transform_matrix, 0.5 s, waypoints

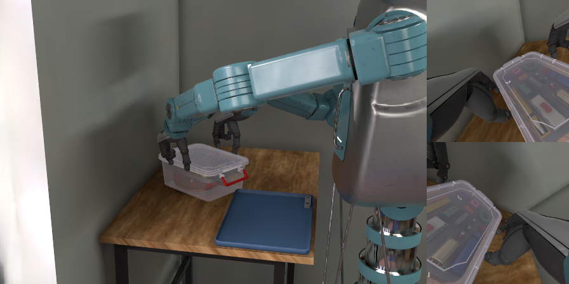R 454 -268 98, 1 0 -100, 82 -57 1, 33, tips 15 14 124, 15 79 126, 6 44 74. L 559 -114 96, -18 -24 -95, -82 57 1, 32, tips 15 -14 125, 15 -79 126, 6 -44 75. Base. Camera 192 1244 598, 19 -94 -30, -98 -20 1
right matrix: 0.571 0.821 0.006 0.454 0.821 -0.571 -0.002 -0.268 0.002 0.007 -1.000 0.098; gripper: 0.033; thumb: 0.015 0.014 0.124; index: 0.015 0.079 0.126; middle: 0.006 0.044 0.074
left matrix: -0.541 -0.822 -0.176 0.559 -0.785 0.569 -0.244 -0.114 0.301 0.006 -0.954 0.096; gripper: 0.032; thumb: 0.015 -0.014 0.125; index: 0.015 -0.079 0.126; middle: 0.006 -0.044 0.075
base: 0.000 0.000 0.000

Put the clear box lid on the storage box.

right matrix: 0.573 0.819 0.006 0.445 0.820 -0.573 0.000 -0.282 0.004 0.005 -1.000 0.100; gripper: 0.071; thumb: 0.021 -0.015 0.122; index: 0.015 0.098 0.125
left matrix: -0.542 -0.822 -0.177 0.569 -0.783 0.570 -0.250 -0.104 0.306 0.002 -0.952 0.100; gripper: 0.069; thumb: 0.018 0.010 0.123; index: 0.016 -0.101 0.125; middle: 0.006 -0.043 0.074
base: -0.001 0.000 0.000
